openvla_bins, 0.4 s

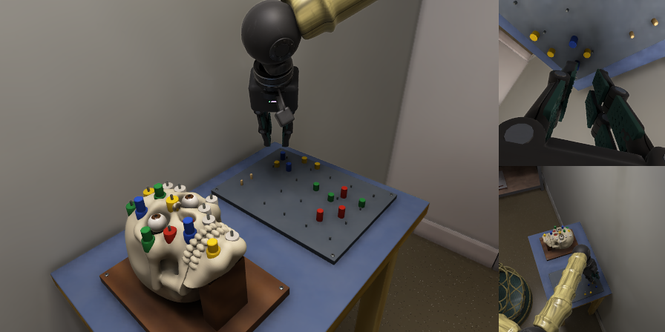R 54 -69 707, 10 53 84, -99 -3 13, 23. Camera 414, -5 -84 -54

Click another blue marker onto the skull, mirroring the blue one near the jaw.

141 129 168 128 128 128 54
